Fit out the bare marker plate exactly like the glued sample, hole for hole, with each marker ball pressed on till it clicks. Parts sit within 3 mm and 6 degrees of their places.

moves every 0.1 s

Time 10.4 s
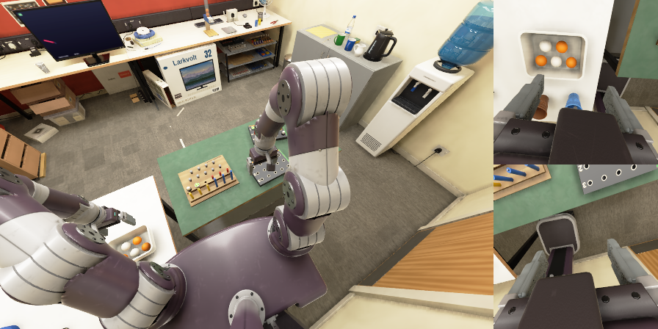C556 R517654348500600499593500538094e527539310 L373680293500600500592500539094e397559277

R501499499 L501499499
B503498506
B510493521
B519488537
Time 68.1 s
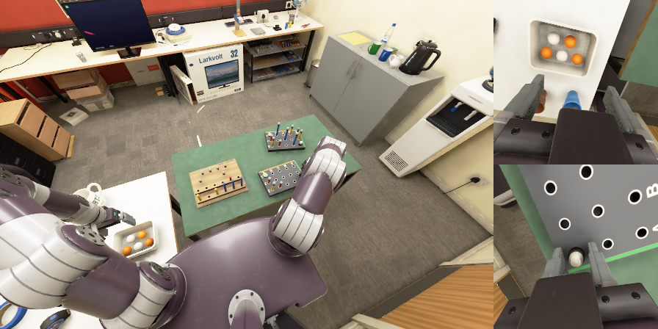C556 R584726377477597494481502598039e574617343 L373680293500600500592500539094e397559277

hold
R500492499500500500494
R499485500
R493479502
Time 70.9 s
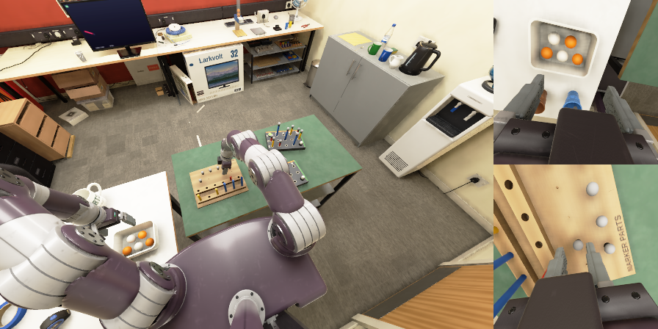C556 R466721387480598495481501598033e500615348 L374680293500600500592500539094e398559276

hold
hold
hold
hold
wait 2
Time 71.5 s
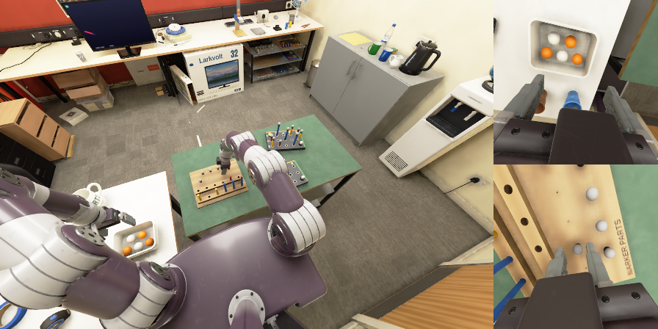C556 R465722387479598495481501598033e499615347 L374680293500600500592500539094e398559276

R502499500
hold
hold
hold
R501510499
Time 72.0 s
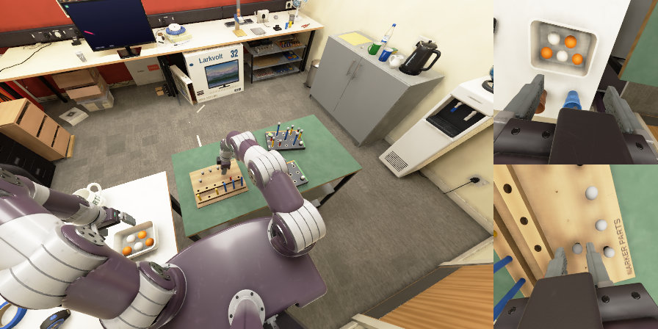C556 R465721387479598495481501598033e500615347 L374680293500600500592500539094e398559276

R500520500
R500519500
R501512499
R501506499
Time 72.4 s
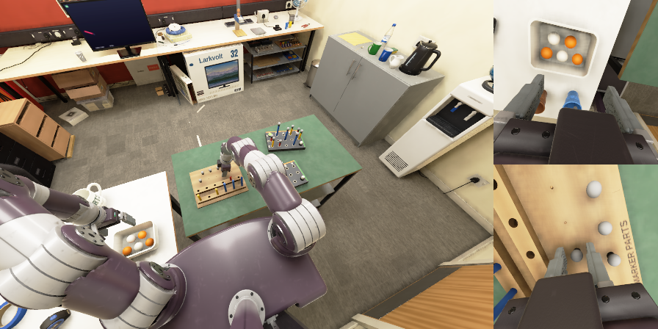C556 R465729387479598494481501598033e500624347 L374680293500600500592500539094e398559276

hold
hold
R501499499500500500468
hold
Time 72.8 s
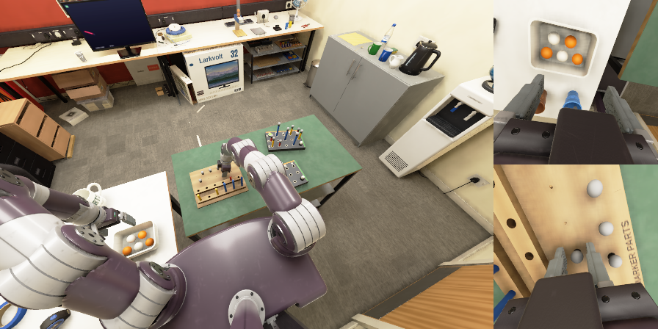C556 R465730387479598495481501598033e500624347 L374680293500600500592500539094e398559276

hold
hold
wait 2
R501493499
R501485497
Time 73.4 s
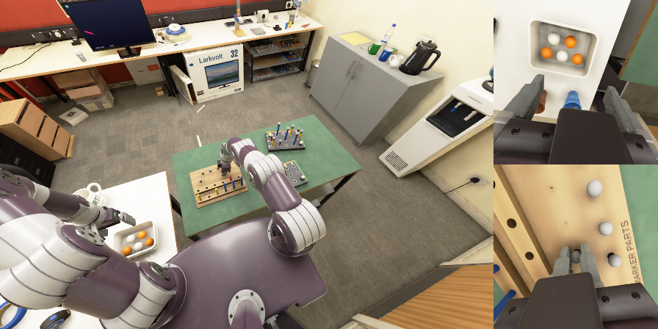C556 R465729387479598495481501598017e500623347 L374680293500600500592500539094e398559276

R502476490
R504471482
R505465473499500500500
R506460467
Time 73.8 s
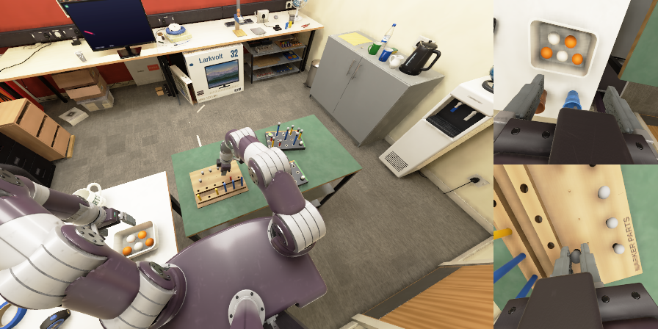C556 R466717380479598496481500598017e499606345 L374680293500600500592500539094e398559276

R506458464
R507460462498500500500
R507465462e501457484 Le501501501
R506471465498499500500
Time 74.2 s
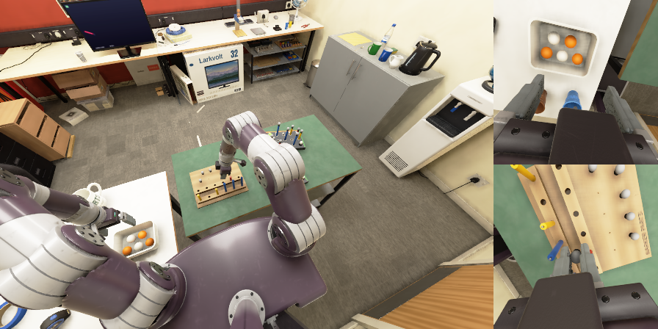C556 R469700364478598495482501598017e500584338 L374680293500600500592500539094e398560277

R505486473498499500500
R503500482
R502503492
hold
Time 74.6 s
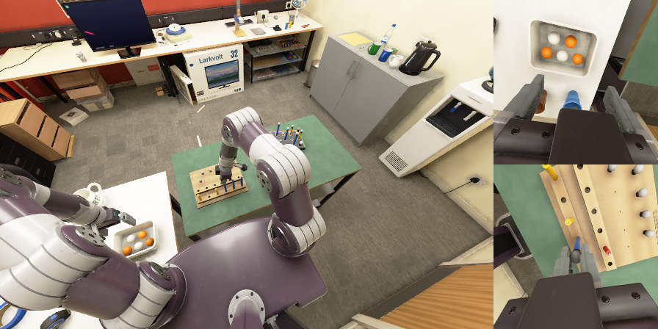C556 R470697356479597494481502598017e500580334 L373680293500600500592500539094e398560277

R501500499
hold
hold
R503501499
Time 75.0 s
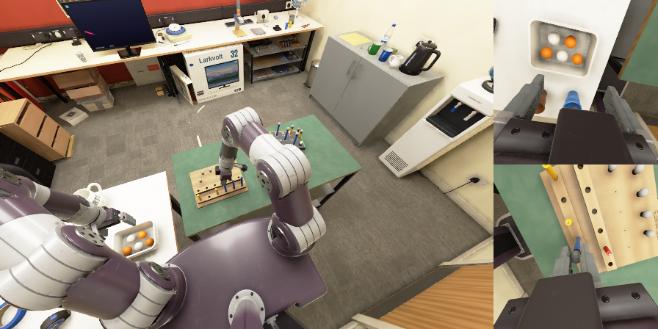C556 R470698356478597494481502598017e500580334 L373680293500600500592500539094e398560277

R504502498
R503502499
R501502499
R501504499
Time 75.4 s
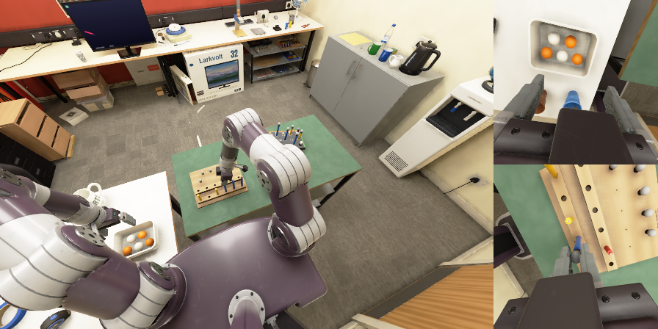C556 R470699356478597493481502598017e500581334 L373680293500600500592500539094e398560277

R501506499
R501507500500500500500
R501507500
hold
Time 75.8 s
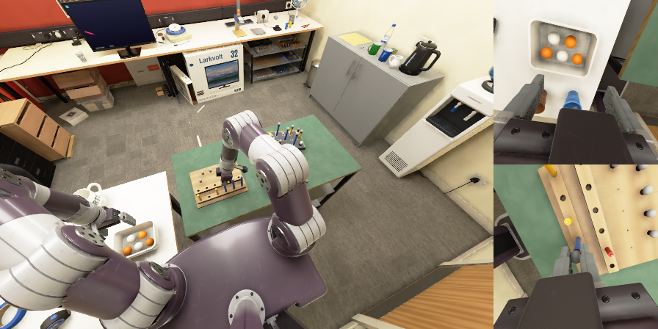C556 R470701356479597493481502598017e499583335 L373680293500600500592500539094e398560277

hold
hold
R502498499
R502490498
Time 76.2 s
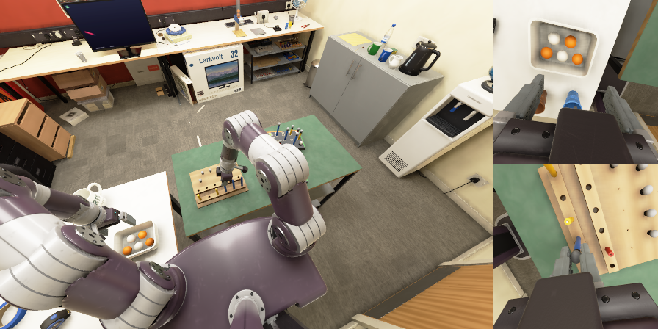C556 R471701356479597493481502598017e500583335 L373680293500600500592500539094e398560277

R501478499
R502469502
R509466511
R517468523
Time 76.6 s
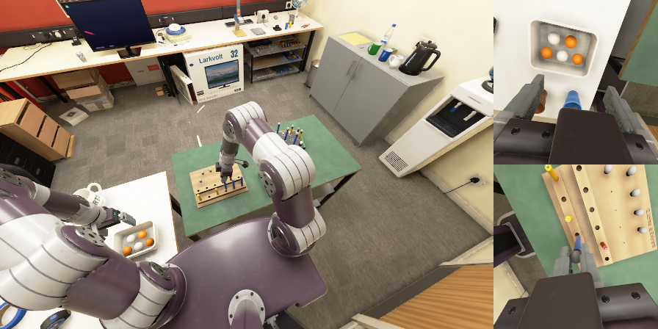C556 R472689358478597494481502598017e503573333 L374680293500600500592500539094e398560277

R524479534
R528491540
R530500541
R532503540
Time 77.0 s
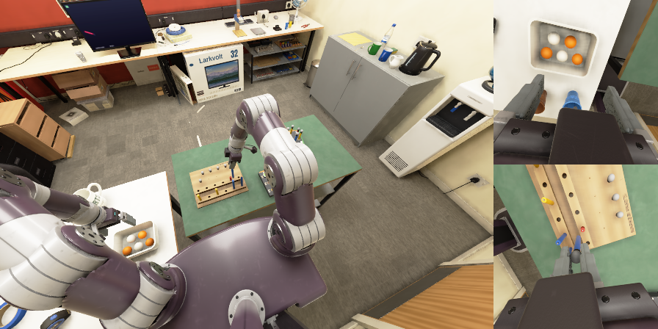C556 R481684372478597493481503598017e511573339 L373680293500600500592500539094e398560276

R535504536
R539505531
R544506524
R548506517
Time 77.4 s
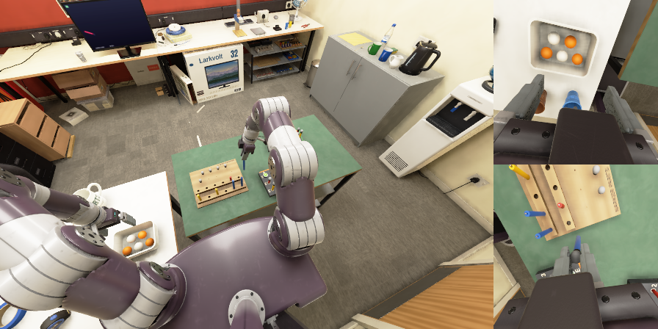C556 R499687388478597493481503598017e521580347 L374680293500600500592500539094e398560276

R550506509
R551505501501500500500
R551505495
R551506492
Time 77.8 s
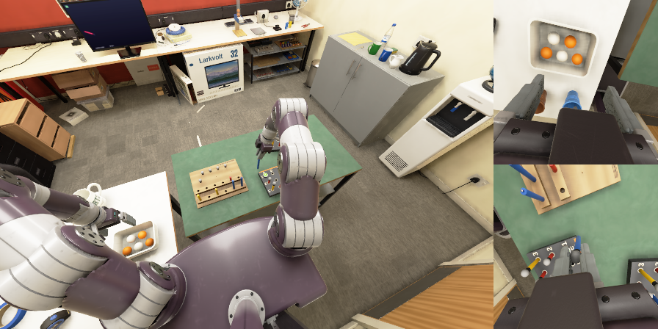C556 R520689390477597494481502598017e534581348 L373680293500600500592500539094e398560276

R548506491
R542507492
R532508494
R521508495
